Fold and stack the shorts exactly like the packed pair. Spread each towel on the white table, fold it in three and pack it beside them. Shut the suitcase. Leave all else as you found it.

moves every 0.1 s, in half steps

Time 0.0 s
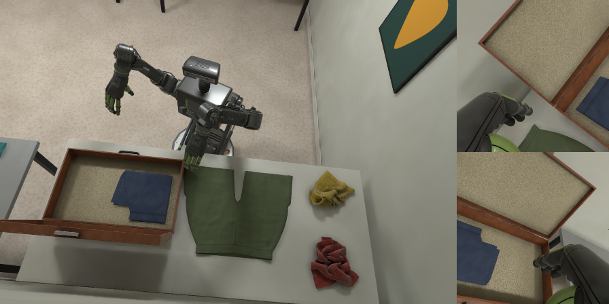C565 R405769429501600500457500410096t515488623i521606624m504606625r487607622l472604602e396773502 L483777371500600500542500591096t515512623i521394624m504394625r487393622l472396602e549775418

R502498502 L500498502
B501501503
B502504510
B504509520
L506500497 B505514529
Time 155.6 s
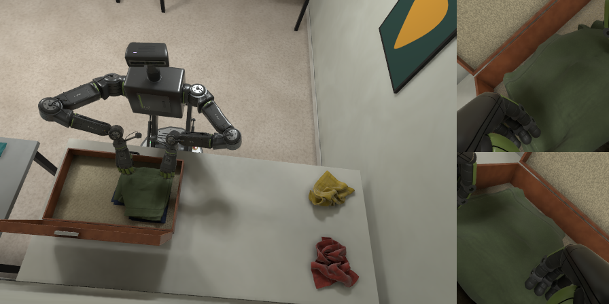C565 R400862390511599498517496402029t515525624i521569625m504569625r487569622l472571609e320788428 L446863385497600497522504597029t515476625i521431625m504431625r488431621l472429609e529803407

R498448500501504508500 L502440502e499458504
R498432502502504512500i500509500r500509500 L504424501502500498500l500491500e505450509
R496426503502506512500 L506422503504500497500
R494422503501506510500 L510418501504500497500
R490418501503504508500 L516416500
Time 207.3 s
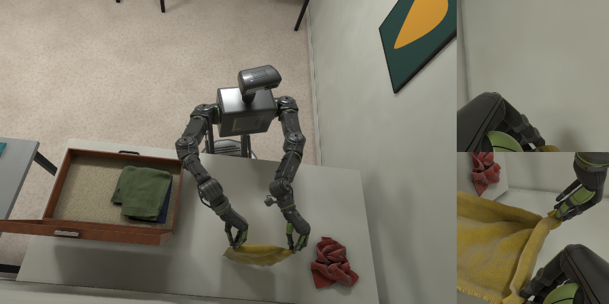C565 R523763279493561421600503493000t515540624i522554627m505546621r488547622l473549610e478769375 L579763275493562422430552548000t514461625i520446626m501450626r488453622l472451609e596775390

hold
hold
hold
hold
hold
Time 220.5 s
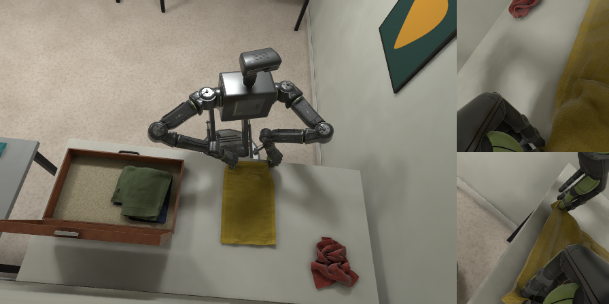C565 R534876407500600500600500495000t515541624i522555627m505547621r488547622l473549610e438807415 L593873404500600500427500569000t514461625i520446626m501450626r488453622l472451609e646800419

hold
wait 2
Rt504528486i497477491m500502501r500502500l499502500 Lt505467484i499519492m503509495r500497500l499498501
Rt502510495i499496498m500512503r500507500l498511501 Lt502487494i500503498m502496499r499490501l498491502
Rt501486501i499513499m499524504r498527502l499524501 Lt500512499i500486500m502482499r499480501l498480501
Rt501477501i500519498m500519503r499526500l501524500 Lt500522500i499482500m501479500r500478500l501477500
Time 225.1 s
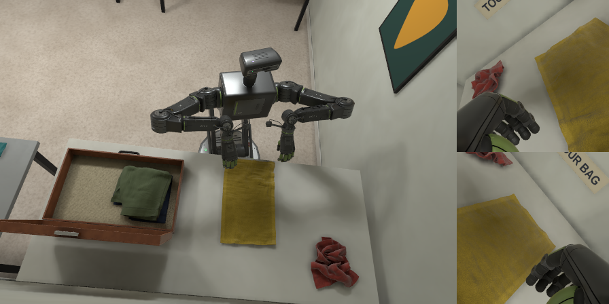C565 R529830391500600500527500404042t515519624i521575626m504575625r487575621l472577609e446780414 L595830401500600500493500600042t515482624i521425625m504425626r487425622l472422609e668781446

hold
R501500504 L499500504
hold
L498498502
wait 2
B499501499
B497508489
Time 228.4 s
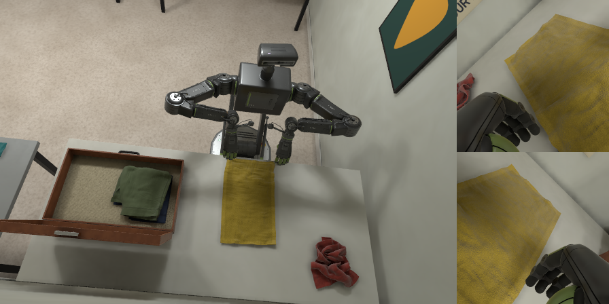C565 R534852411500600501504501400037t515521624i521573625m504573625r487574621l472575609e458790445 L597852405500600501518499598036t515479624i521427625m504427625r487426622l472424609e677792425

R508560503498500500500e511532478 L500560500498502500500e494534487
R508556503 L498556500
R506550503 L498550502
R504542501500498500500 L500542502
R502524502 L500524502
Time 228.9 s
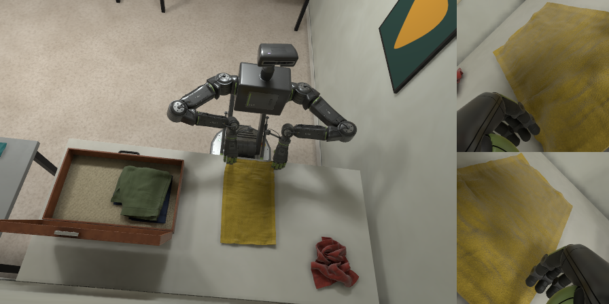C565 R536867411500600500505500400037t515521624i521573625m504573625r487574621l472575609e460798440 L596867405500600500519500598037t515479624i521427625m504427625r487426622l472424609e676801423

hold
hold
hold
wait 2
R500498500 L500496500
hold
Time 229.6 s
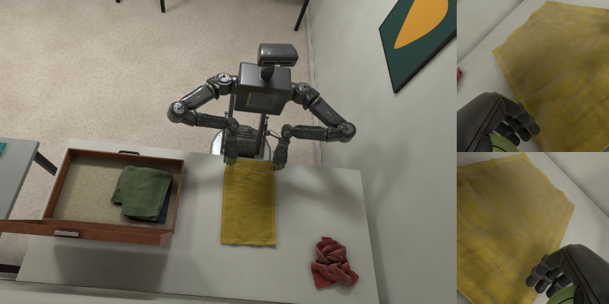C565 R536868411500600500505500400037t515521624i521573625m504573625r487574621l472575609e461799440 L596867405500600500519500598037t515479624i521427625m504427625r487426622l472424609e676801423

R500496500
hold
hold
R503536504 L495536505500502500500
R503566506500496500500e509542489 L491566507500504500500
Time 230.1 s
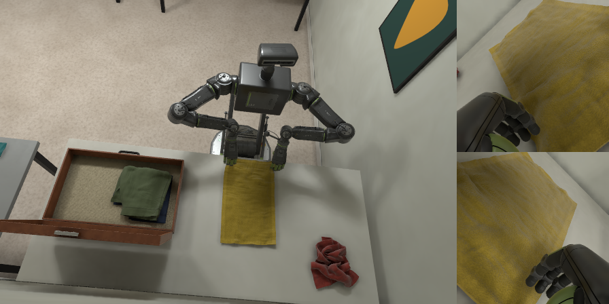C565 R536873411500600500506500400037t515521624i521573625m504573625r487574621l472575609e461801439 L596873406500600500520500598037t515479624i521427625m504427625r487426622l472424609e675803422

R501550504e507528493 L493550505
R500516502
R501500504 L499498504
hold
hold
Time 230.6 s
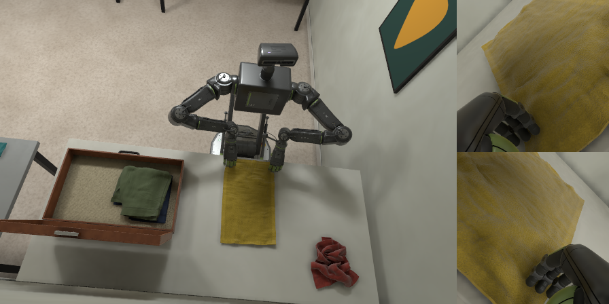C565 R536877412500600500507500400037t515521624i521573625m504573625r487574621l472575609e462805438 L595877406500600500521500598037t515479624i521427625m504427625r487426622l472424609e674808421

hold
L502500500
R500500502 L502502502
R500502502 L500504502
R500504502 L500504502
R500504502 L500504502
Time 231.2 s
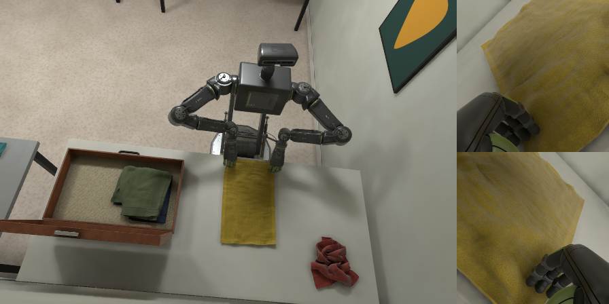C565 R536878411500600500507500400037t515521624i521573625m504573625r487574621l472575609e462805438 L595878406500600500521500598037t515479624i521427625m504427625r487426622l472424609e674808421

R500504502 L500502502
R500504502 L500502502
R500504502 L500504502
R500504502 L500504500
R500504502 L500504500
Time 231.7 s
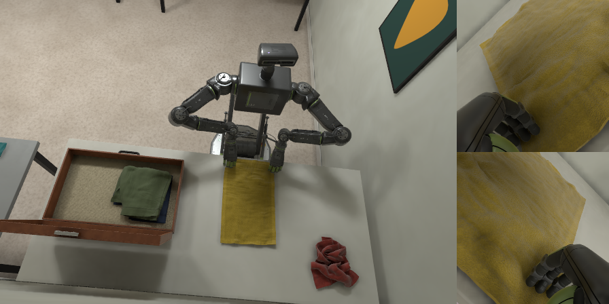C565 R536879411500600500507500400037t515521624i521573625m504573625r487574621l472575609e462806438 L595879406500600500521500598037t515479624i521427625m504427625r487426622l472424609e674809421

R500504502 L500504502
hold
hold
Rt500504500i500495500m500496500r500496500l500495500 Lt500496500i500504500m500505500r500505500l500505500
hold
Rt500504500i500495500m500496500r500496500l501495500 Li500504500r500506500l500505500
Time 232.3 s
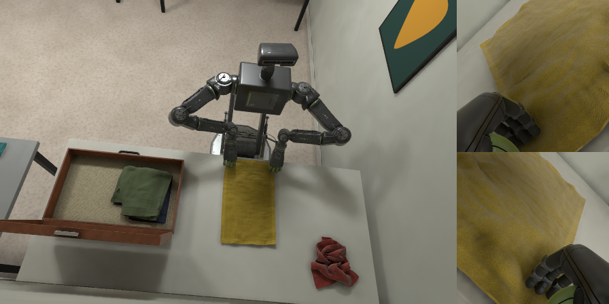C565 R536879411500600500507500400032t515523624i521570625m504570625r487570621l472571609e462807438 L595880406500600499521501598031t515476624i521430625m504431625r487430622l472428609e674810421

Rt500504500i500495500m500496500r500496500l501495500 L501504504t500497500i500504500m500504500r500506500l500505500
Rt500504500i500495500m500496500r500496500l500495500 Li500504500m500504500r500506500l500505500
Rt500504500i500495500m500496500r500496500l500495500 Lt500497500i500504500m500504500r500506500l500505500
Rt500504500i500495500m500496500r500496500l500495500 Li500504500m500504500r500506500l500505500
Rt500504500i500495500m500496500r500496500l500495500 Lt500497500i500504500r500506500l500505500
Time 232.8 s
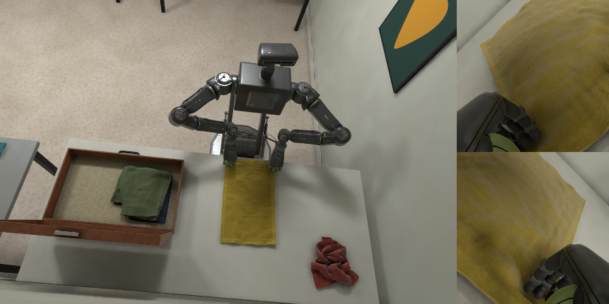C565 R536879411500600500507500400021t515528624i521564626m504564625r487564621l472564609e462807438 L595880406500600499521501598022t515473624i521435625m504437625r487439622l472436609e674810421

Rt500504500i500494500m500496500r500496500l500495500 Lt500497501i500504501m500504501r500506500l500505500
Rt500504500i500494500m500496500r500496500l500495500 Lt500497501i500504501r500506500l500505500
Rt500504500i500494500m500496501r500496500l500495500 Lt500495500i500505500m500504500r500506500l500505500
Rt500505500i500493499m500496500r500496500l500495500 L501504504t500494499i500507499m500505500r500506499l501505500
Rt500505500i500493499m500495500r500496500l500495500 Lt500493499i500507499m500505500r500506499l501505500
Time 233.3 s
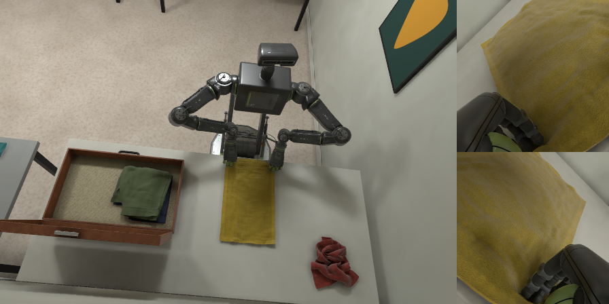C565 R536879411500600500507500400008t515534624i521556626m504558625r487558621l472556609e462807438 L595880405500600499521501598010t515468624i521442626m504443625r487449622l472444609e674810421

Rt500505500i500494499m500495500r500496500l500494500 Lt500495500i500506500m500504500l500505500
Rt500506499i500494499m500495500r500496500l501495500 Lt500495500i500505500m500505500l500505500
Rt500507500i500494499m500494500r500495500 Lt500494500i500506499m500505500l500504500
Rt500503499i500496499m500494499r500495500 Li500507498m500505499
Rt500510497i499494498m500497498r500494500l500499500 L503504504t500495499m500502499
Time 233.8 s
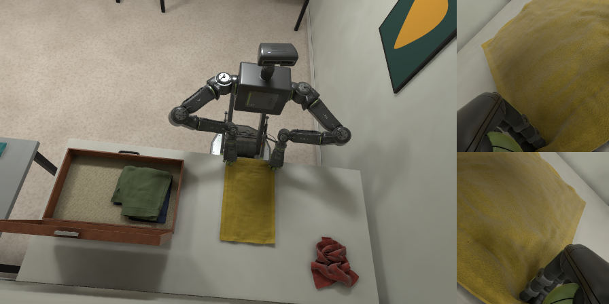C565 R536879411500600500507500400003t515535626i522552626m504553626r487551621l473549609e462806438 L595879405500600499521501598004t515466626i521447626m504447626r487453621l472451609e673810421

Rt502525491i498487495m501493497 Lt501482494i499510496m500505497
Rt504538483i498481491m501490495 L503502506t503469487i498516493m501509496
Rt505541480i498479490m501489495 Lt504461480i498521490m501511494
L500504502i499522490m501511495
R498502502
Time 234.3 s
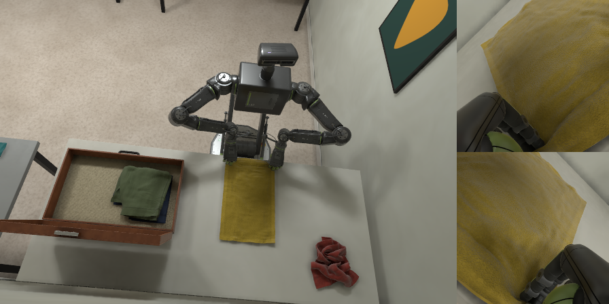C565 R536879411500600500507500400000t515536625i521552626m505551625r487547621l473549609e462806438 L595879406500600500521500598000t515463625i520447626m504449625r487453621l472451609e673810421

hold
R500504502t504540480 Lt504463481
Ri497477489
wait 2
R500492498 L502492500
R499480494 L502478498
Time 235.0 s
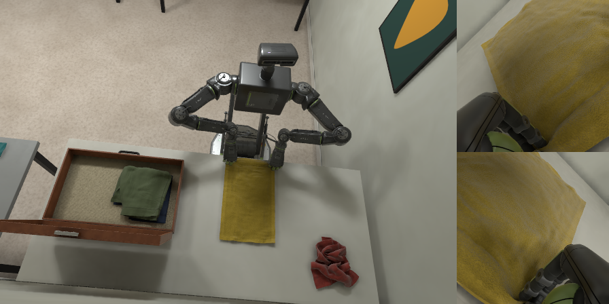C565 R536878411500600500507500400000t515537625i522552626m505551625r487547621l473549609e462806438 L595878405500600500521500598000t516463625i522448626m504449625r487453621l472451609e674809421

R499470492 L499468494
R499464490 L499464490
R498462486 L498462488502500500500
R498462482 L498460482
R497460476504502499500 L497460476504500499500
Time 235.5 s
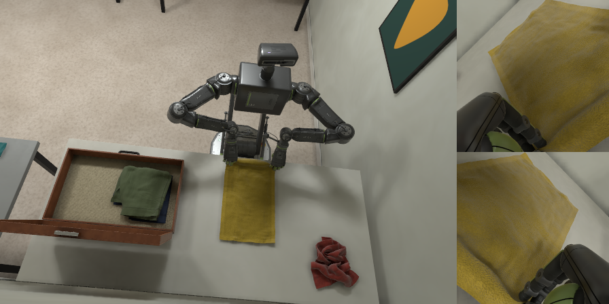C565 R536869407500600501507501400000t515538625i522552626m505551626r487547621l473549609e460800440 L594869401500600501521499598000t516463625i522448626m504449625r487453621l472451609e675803422

R496458472506502499500 L496458472506500499500
R495456466506500499500e499466506 L497458466506500499500e501466504
R495458462506500499500e503468506 L497458462506500501500e498468502
R496464458508500499500e508476499 L494464458508500501500
R496472452508500499500e506480497 L494470454510500499500
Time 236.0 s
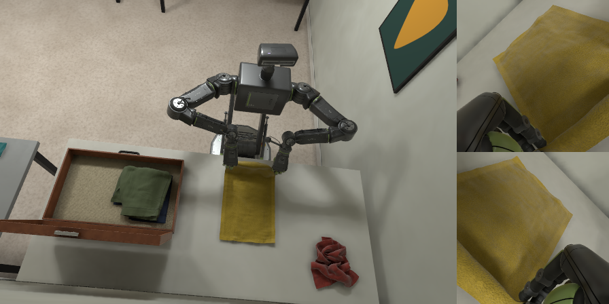C565 R534859396501600508506508401000t515538625i522552626m505551625r487547621l473549609e461793441 L593859391501600508521492597000t516463625i522448626m504449625r487453621l472451609e674796422

R493476446512500498500e511486492 L493476448512500498500
R492480443514500498500 L493478444512502500500
R492484441514500498500 L492482441514500500500
R494488440516500500500 L492488439516500498500
R494496440516500500500 L492496439516500498500
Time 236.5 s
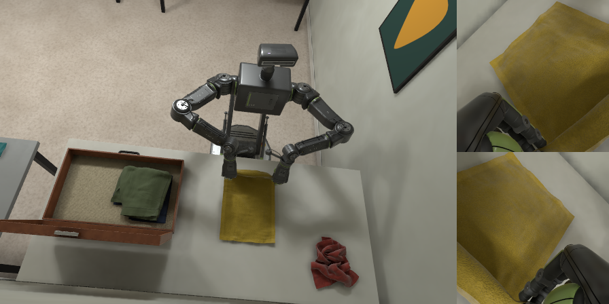C565 R533854380502598522507522403000t515538625i522551626m505551625r487547621l473549609e466790437 L591854375502597522521478595000t516463625i522448626m504449625r487453621l472451609e668794418

R494504440516500498500 L494504440516500500500
R494512442516500498500 L495514444516500500500e459512477
R495520446516500500500 L495520446516500498500e452514476
R493526448516500500500 L495524448514500498500e448516477
R494528452514500498500 L496528452514500498500
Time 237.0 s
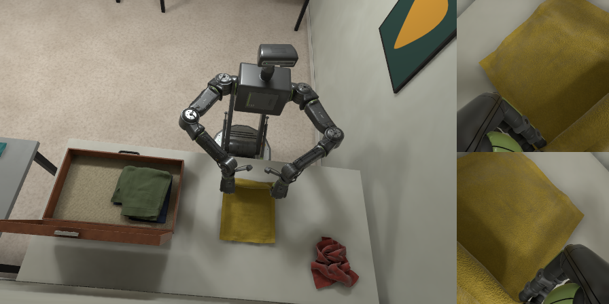C565 R531860365503593538508537407000t515538625i522551626m505551625r487547621l473549609e476795428 L590860360503593538521463590000t516463625i522448626m504450625r487453621l472451609e655797412

R495528460512500498500 L496528458514500498500
R495526466512500498500e545520472 L495528464512500500500
R498530470512500500500 L496530470510500501500
R498530472510500501500 L497530474510500499500
R499532478508502499500 L497530478508500499500
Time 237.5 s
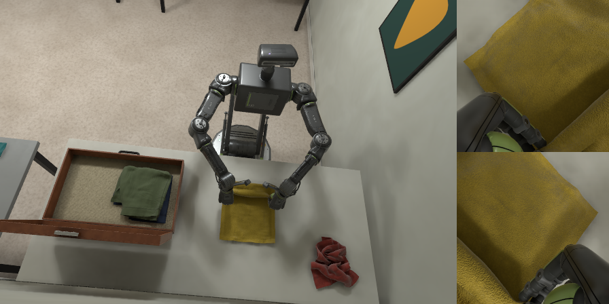C565 R530868356504588548508548412000t515538625i522551626m505551625r487547621l473549609e488802421 L589868351504587548520452585000t516463625i522449626m504450625r487453621l472451609e642804407

R498530482508502499500m500490495 L497530480508500499500
R498526486508500499500 L500528484508498499500
R498522488506500499500 L498524488506500499500
R499514494 L499512494
hold
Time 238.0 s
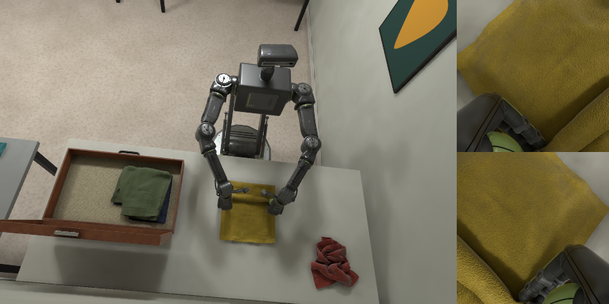C565 R529875352505585553508552415000t514538625i522551626m504551625r487547621l473549609e496808417 L588875347505584553520447582000t516463625i522449626m504450625r487453621l472451609e631810406

R501496504
hold
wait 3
L501498504
hold
Rt504531485i497483492m501495496r500504501l499504500 Lt503470486i498515493m500504497r500496501l499497500
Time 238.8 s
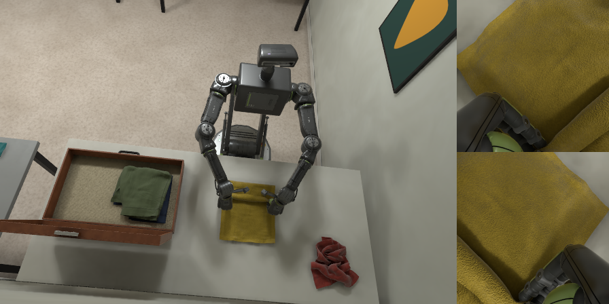C565 R529874352505585552508552415000t514538625i522551626m504551625r487547621l472549609e496808418 L588874347505585553520447583000t516463625i522449626m504450625r487453621l472451609e631810406

Rt502509495i499501498m500508499r499514502l498511501 Lt500490495i499498499m500492500r500489501l498488501
Rt501487500i499516500m500518501r499525502l499522501 Lt498511499i499484500m500480500r499479501l499476501
Rt501481500i499520500m500520501r500517500l501521500 Lt498517500i497480500m500484500r500476501l501481500
Rt501479500i499519499m500515500r502508498 Lt499520501i498482499m500485500r501485499
Rt500491500i500509500m500506500r501505498l501507499 Lt500510500i498491499m500493500r501494499l501494499
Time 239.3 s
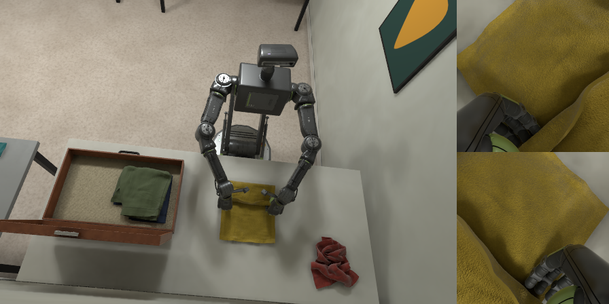C565 R529874352505585552508552415038t515520624i521573625m504573625r488569622l472573610e496808418 L588874347505585553520447583036t515479624i522428625m504428625r488427622l472428610e631810406

Rt500498500i500502500 Lt500503500i499497500m500497500
hold
Rt500501500
Lt500499500
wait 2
R499486494496500501500 L499486496496500501500
R498472484492500501500 L500472484492500501500
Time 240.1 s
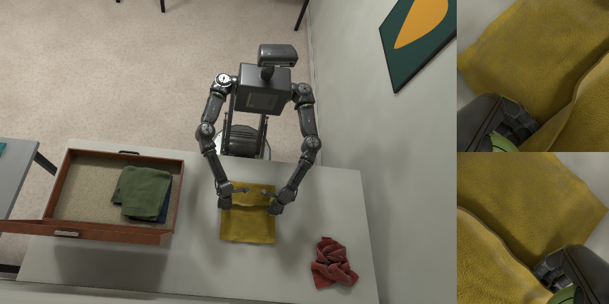C565 R529874352505585552508551414038t515520624i521573626m504573626r487573621l472576610e496808418 L588874347505585552520448583038t515479624i521427626m504427625r488427622l472424609e631810406

R499456480484500502500 L499456480484498500500
R499448480476500503500 L500448482476500501500
R500440484472500502500 L502440484472500504500
R500438486470500502500e468458514 L502438486470500504500e542458509
R500438488468500502500 L502438488468500502500e539462507
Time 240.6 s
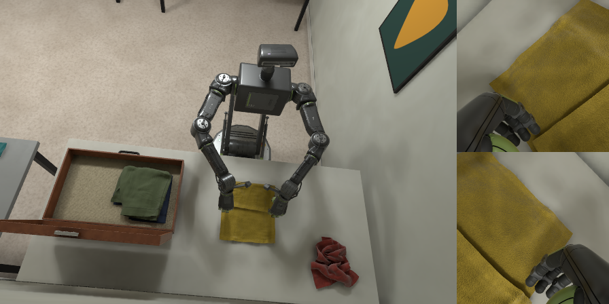C565 R529860345503595532507532405038t515520624i521573626m504573626r487573621l472576610e489799420 L588860340503595532521468592037t515479624i521427626m504427625r488427622l472424609e640801407

R499440490468500504500 L503440490468498502500e540468511
R497444492470500504500 L503444492470498504500e536470511
R497450494474500501500 L505450493474500503500
R497458496476500501500 L506458497476500501500
R500466500480500503500 L504466499480500501500
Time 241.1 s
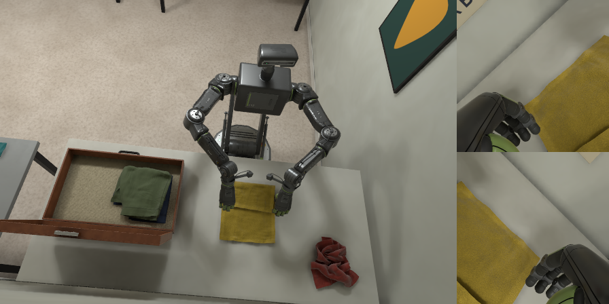C565 R528846342501600505506505400038t515520624i521573626m504573626r487573621l472576610e481790425 L589846336501600506521494598037t515479624i521427626m504427625r488427622l472424609e650793410

R500478502488500502500 L500478502488500502500
R500490502 L500490502
hold
hold
hold
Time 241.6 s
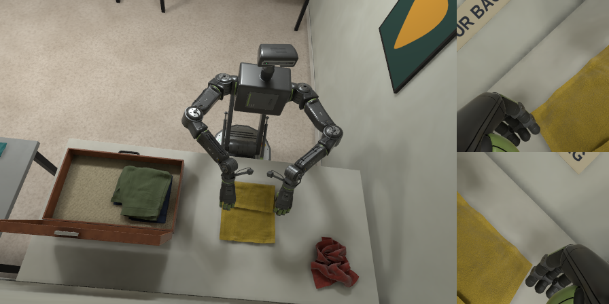C565 R528844341500600500506500400038t515520624i521573626m504573626r487573621l472576610e480789426 L589844336500600501521499598037t515479624i521427626m504427625r488427622l472424609e651792411

hold
R501498504
L503498504
R501498504
hold
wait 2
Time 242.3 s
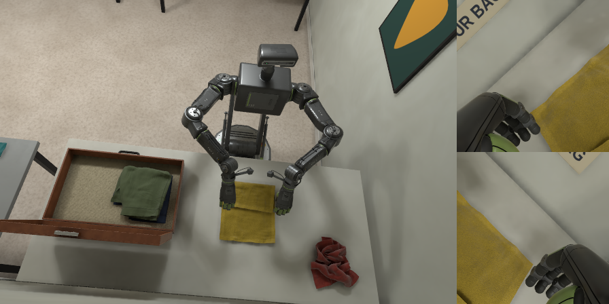C565 R529844342500600500506500400038t515520624i521573626m504573626r487573621l472576610e480789426 L589844336500600501521499598037t515479624i521427626m504427625r488427622l472424609e652792411

B505500500
B516500500
B528500500
R499506492 L499504492 B537500500
B541499500
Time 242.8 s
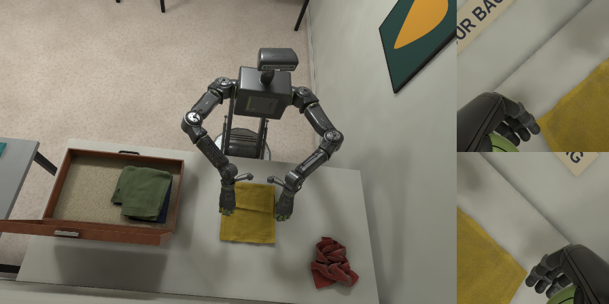C565 R528843332500600500506500400038t515520624i521573626m504573626r487573621l472576610e479789416 L588844326500600501521499598037t515479624i521427626m504427625r488427622l472424609e651792401

B538499500
B529500500
B516500499
hold
hold
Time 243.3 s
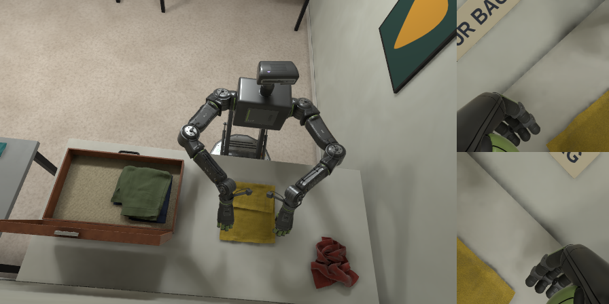C565 R526844318500600501506501400038t515520624i521573626m504573626r487573621l472576610e477788403 L586844312500600501521499598037t515479624i521427626m504427625r488427622l472424609e650791388

hold
hold
hold
hold
hold
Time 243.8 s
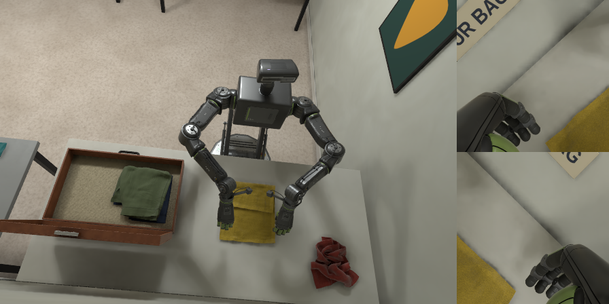C565 R526844318500600501506501400038t515520624i521573626m504573626r487573621l472576610e478789403 L587844312500600501521499598037t515479624i521427626m504427625r488427622l472424609e649792388

hold
hold
hold
R501518490 L501518490
R503538479 L499538480
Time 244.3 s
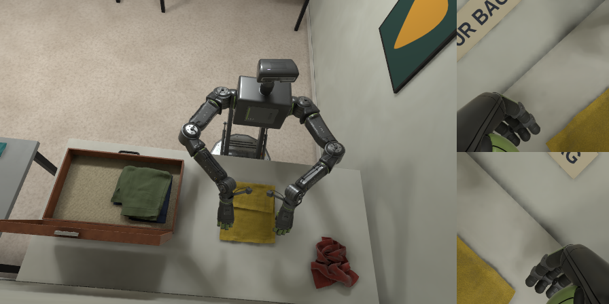C565 R526845318500600500506500400038t515520624i521573626m504573626r487573621l472576610e478790403 L587845312500600501521499598037t515479624i521427626m504427625r488427622l472424609e649792387

R504556471 L498556472
R504562467 L500562468
R504564467 L500566468498500500500
R506562467498498500500 L500562468
R504554471e540536481 L498554472
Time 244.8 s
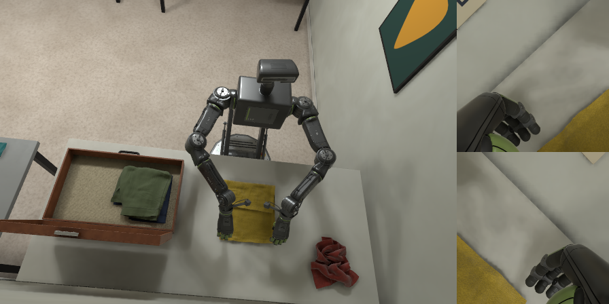C565 R527862308500600501507501400038t515520624i521573626m504573626r487573621l472576610e486801397 L586862303500600501521499598037t515479624i521427626m504427625r488427622l472424609e642803384

R503542477 L499544478e467526494
R501522490 L501524490e480512499
hold
hold
hold
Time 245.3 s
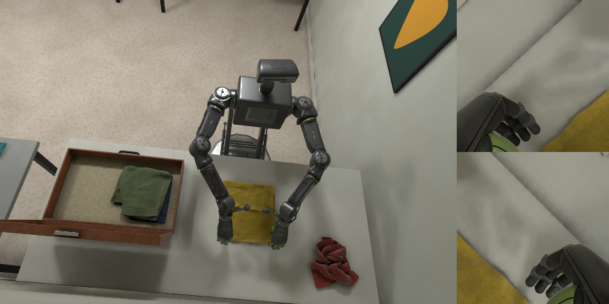C565 R527869305500600500507500400038t515520624i521573626m504573626r487573621l472576610e490804396 L586869300500600500521500598037t515479624i521427626m504427625r488427622l472424609e638807384

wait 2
L500498502
R500496500 L500498502
L500498502
hold
R503498504
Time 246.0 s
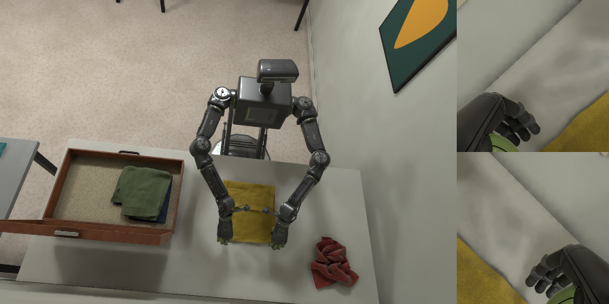C565 R527868304500600500507500400038t515520624i521573626m504573626r487573621l472576610e490804395 L586869299500600500521500598037t515479624i521427626m504427625r488427622l472424609e638807384

hold
R501516504 L501516506498498500500
R497548508500502500500 L504548512498496500500
R497554508500504500500 L506554513
R499528504 L503526508500498500500
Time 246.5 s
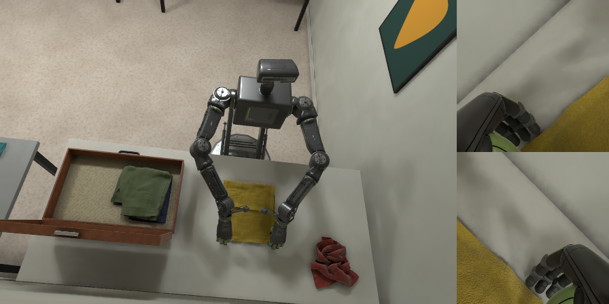C565 R527877305500600500505500400038t515520624i521573626m504573626r487573621l472576610e491809395 L587877301500600500520500598037t515479624i521427626m504427625r488427622l472424609e638811384

hold
hold
L501496504
hold
hold
R501500504 L500500502
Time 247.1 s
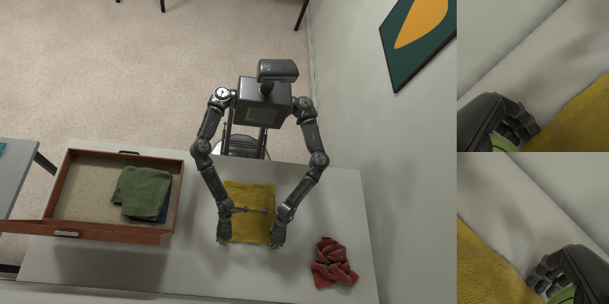C565 R527877305500600500505500400038t515520624i521573626m504573626r487573621l472576610e491809395 L587877301500600500519500598037t515479624i521427626m504427625r488427622l472424609e639811384

R501502504 L501502504
R501504504 L501504504
R500504502 L500504502
R500504502 L500504502
R501502504 L501504504
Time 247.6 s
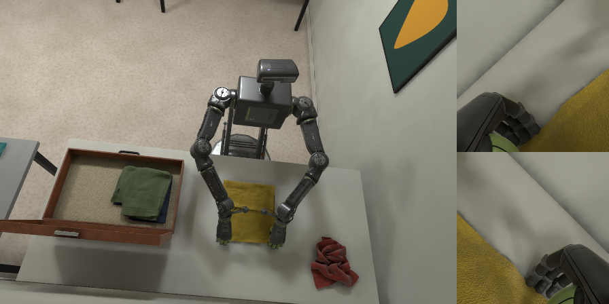C565 R527879305500600500505500400038t515520624i521573626m504573626r487573621l472576610e491810395 L587879301500600500519500598037t515479624i521427626m504427625r488427622l472424609e638812384

R501504504 L501504504
L500502502
R501504504 L500502502
L500504502
hold
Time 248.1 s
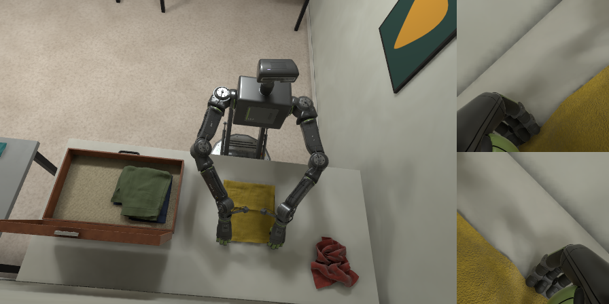C565 R527879305500600500505500400037t515521624i521573626m504573626r487573621l472576610e491810395 L587880301500600500519500598037t515479624i521427625m504427625r488427622l472424609e638813384

Rm500500499
hold
Lt500500501
R498504502t500505500i500494499m500496500r500495500l500496500 Lt500496501i500505500m500505500r500505500l500505500
Ri500494500 Lt500495500
R501506504r500495500l500496500 L500504502t500494500i500506500m500505500r500505500l501505500
Rt500504500i500496500m500496500r500495500l500495500 Lt500494500i500506500m500505500r500505500l501505500
